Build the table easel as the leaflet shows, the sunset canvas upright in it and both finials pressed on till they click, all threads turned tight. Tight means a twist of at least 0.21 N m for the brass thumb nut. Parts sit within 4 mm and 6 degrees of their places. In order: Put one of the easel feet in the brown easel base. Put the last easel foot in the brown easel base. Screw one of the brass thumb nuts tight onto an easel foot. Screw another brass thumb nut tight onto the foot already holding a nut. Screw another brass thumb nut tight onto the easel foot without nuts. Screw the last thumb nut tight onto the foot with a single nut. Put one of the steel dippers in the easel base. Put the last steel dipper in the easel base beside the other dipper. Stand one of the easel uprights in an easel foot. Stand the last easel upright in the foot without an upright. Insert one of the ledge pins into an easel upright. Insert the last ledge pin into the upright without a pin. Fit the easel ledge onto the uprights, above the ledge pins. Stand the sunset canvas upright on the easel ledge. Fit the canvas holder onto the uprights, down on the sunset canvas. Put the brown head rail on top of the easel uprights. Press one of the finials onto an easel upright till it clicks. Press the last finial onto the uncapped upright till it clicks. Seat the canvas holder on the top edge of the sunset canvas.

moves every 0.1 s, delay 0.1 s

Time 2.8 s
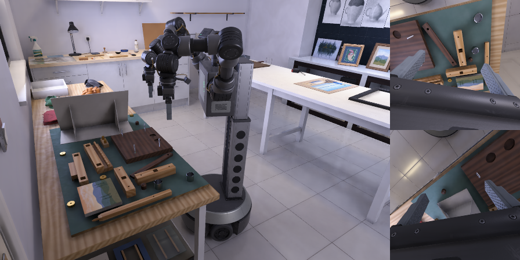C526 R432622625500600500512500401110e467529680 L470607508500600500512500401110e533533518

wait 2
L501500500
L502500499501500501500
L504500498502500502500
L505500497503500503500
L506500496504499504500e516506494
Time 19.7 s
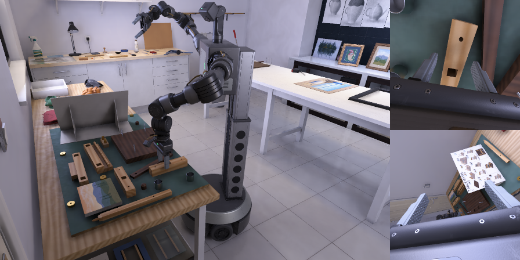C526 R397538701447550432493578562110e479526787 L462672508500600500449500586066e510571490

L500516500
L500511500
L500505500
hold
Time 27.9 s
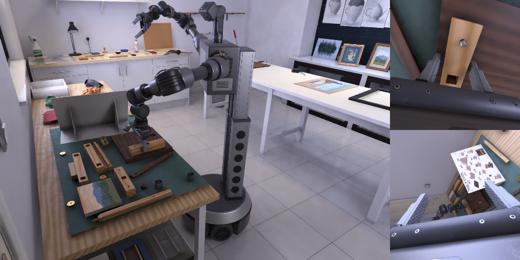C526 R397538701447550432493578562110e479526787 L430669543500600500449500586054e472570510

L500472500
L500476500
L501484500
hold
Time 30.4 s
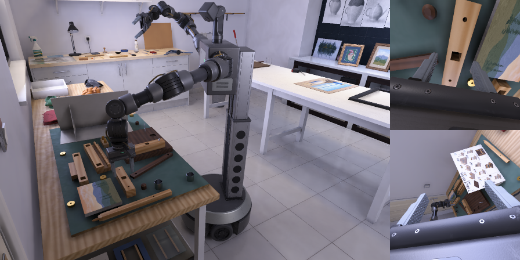C526 R397538701447550432493578562110e479526787 L421668480500600500414500449066e470577512

L500505500
L500501501500500500500
hold
hold
L500503500
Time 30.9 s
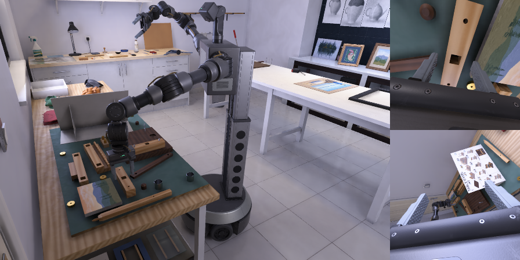C526 R397538701447550432493578562110e479526787 L421670480500600500414500449066e470579512

L500505500
L499510501
L499514501
L500517501
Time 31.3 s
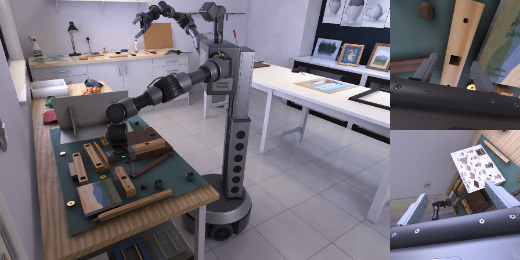C526 R397538701447550432493578562110e479526787 L421671481500600500414500449066e469580513

L500517500
L500514500
L500509500
L500504500
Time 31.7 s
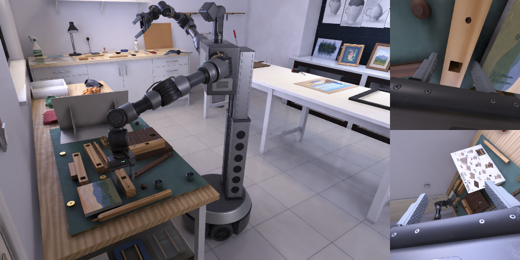C526 R397538701447550432493578562110e479526787 L421678481500600500414500449066e467586516

hold
hold
L500500500500500501460
L500500500500500501460
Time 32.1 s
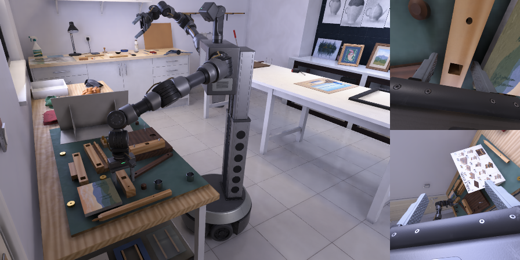C526 R397538701447550432493578562110e479526787 L421679481500600500414500449066e467586516

L500500500500500500460
L500500500500500500460
L500500500500500500460
L500500500500500500490
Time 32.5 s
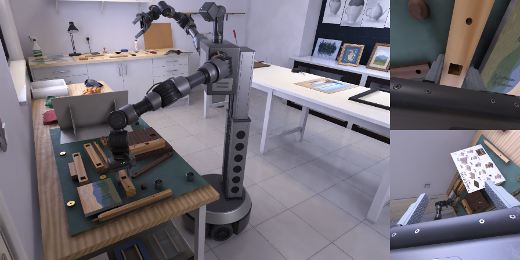C526 R397538701447550432493578562110e479526787 L421679481500600500414500449040e467586516

L500499500500500500490
L500495500500500500490
L500489500
L500479500
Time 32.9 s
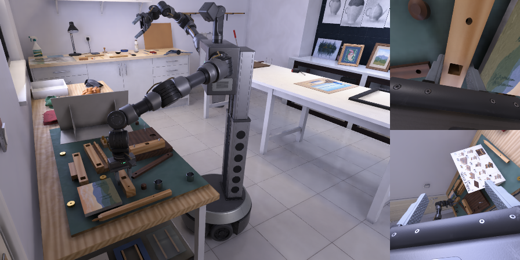C526 R397538701447550432493578562110e479526787 L421678481500600500414500449040e467585516

L500473500
L501474501
L501480501
L500489500
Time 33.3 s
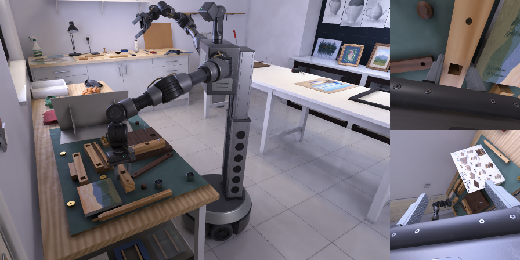C526 R397538701447550432493578562110e479526787 L420669481500600500414500449040e470578512

hold
hold
hold
hold
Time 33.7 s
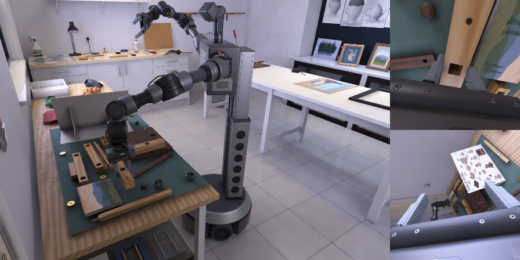C526 R397538701447550432493578562110e479526787 L420668481500600500414500449040e470577512

L501493500
L501486500
L500476500
L501471501
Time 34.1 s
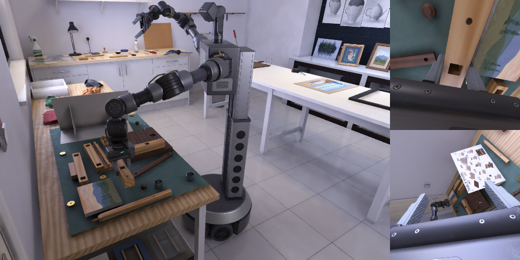C526 R397538701447550432493578562110e479526787 L420665481500600500414500449040e471576511

L500472501
L501479501
L500488500
hold
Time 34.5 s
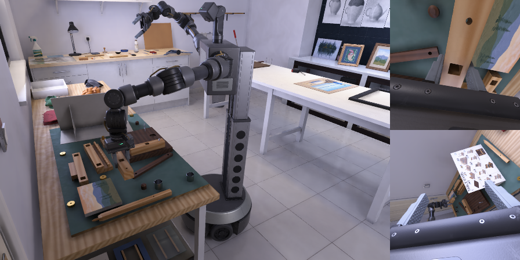C526 R397538701447550432493578562110e479526787 L421655481500600500414500449040e472569509

L500499500
hold
hold
B500500497
B500500487
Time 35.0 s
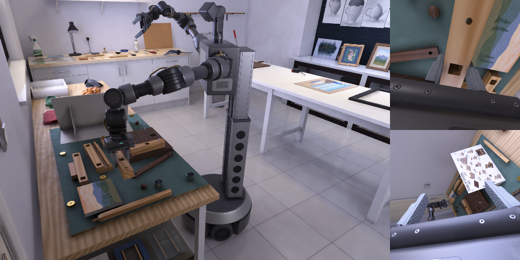C526 R397538701447550432493578562110e479526787 L420655481500600500414500449040e472569509

B500500472
R501500503 L499499502 B500500456
L498498503 B500500444
B500500434
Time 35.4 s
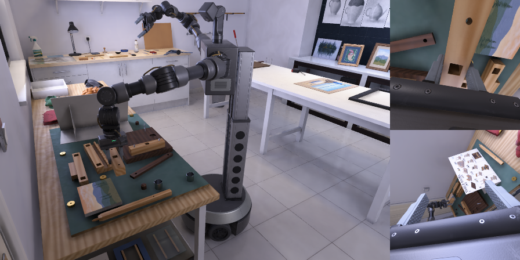C526 R401538710443551436498578563110e489526791 L409655489500600500411500455040e463569515

R501500503 B500500428
L500499501 B500500424
R501499500500501500500 B500500424
B500500427
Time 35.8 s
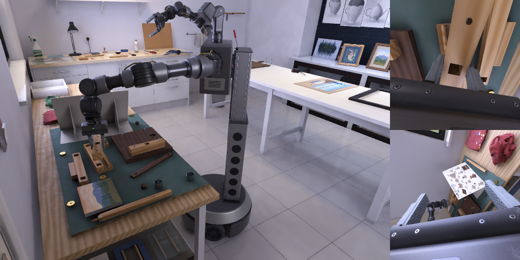C526 R416538739431550448510578562110e519527799 L379655520500600500403500474040e437569534

B500500433
R501500500 B500500444
L501499499 B500500455
R500500498 L501499498 B500500469
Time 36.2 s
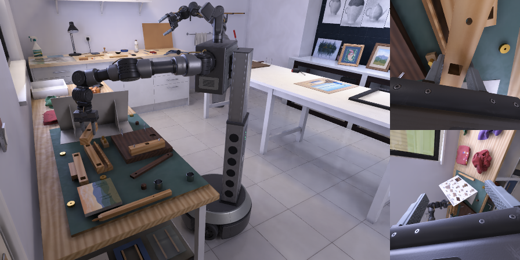C526 R438538764421550464524578558110e553527801 L356655558500600500400500495040e414569561

R499500497 L501500497 B500500484
R498500497500499500500 L501500496
hold
hold
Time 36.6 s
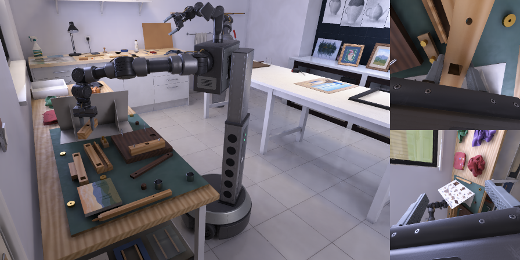C526 R443538767420550467526578557110e557527800 L353655565500600500400500499040e412569564

hold
hold
hold
hold
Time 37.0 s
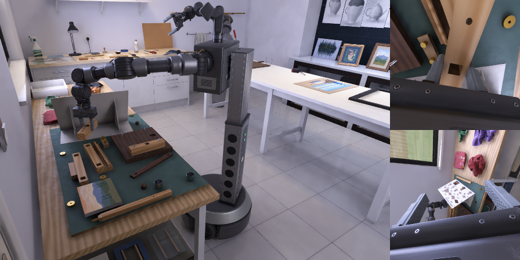C526 R443538767420550467526578557110e557527800 L353655565500600500400500499040e412569564

hold
L506494503500504500500
L514488507500508500500
L527478513500515500500
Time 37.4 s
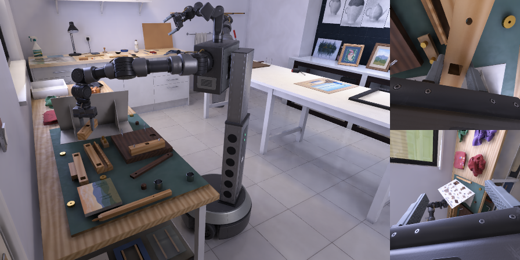C526 R443538767420550467526578557110e557527800 L353655565500600500400500500040e412569563

L538473519500521500500e520474461
L547474524500526500500e522470463
L554481527500528499500e520476470
L558490529500529499500e519487473
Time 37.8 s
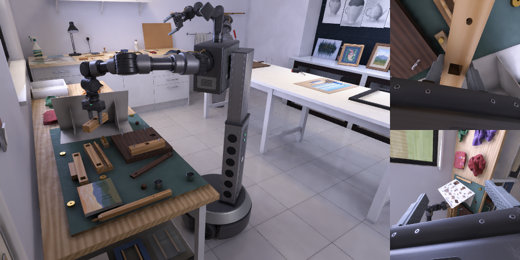C526 R443538767420550467525578557110e557527800 L365646571499600499403499524040e419560549

L558496530501529499500e515496479
L558504529501529499500e511500485
L557509529501529499500
L553517527500528499500
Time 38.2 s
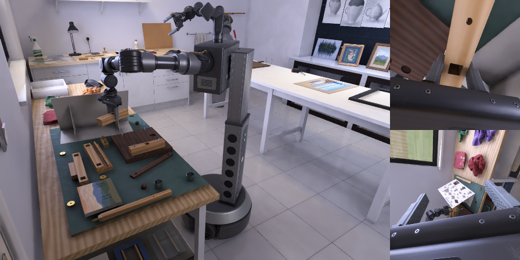C526 R443538767420550467525578557110e557527800 L387644583499600500419499559040e426557540

L548522525500526499500
L536521519500521499500
L525516513500515499500
L513508506
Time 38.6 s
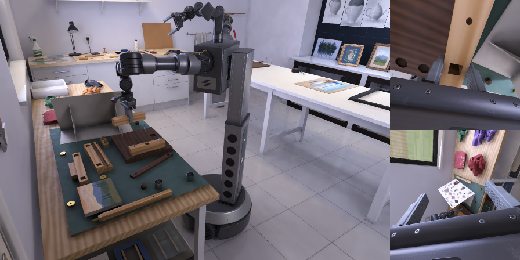C526 R443538767420550467525578557110e557527800 L405651592499600500443500582040e425560540

hold
hold
hold
hold
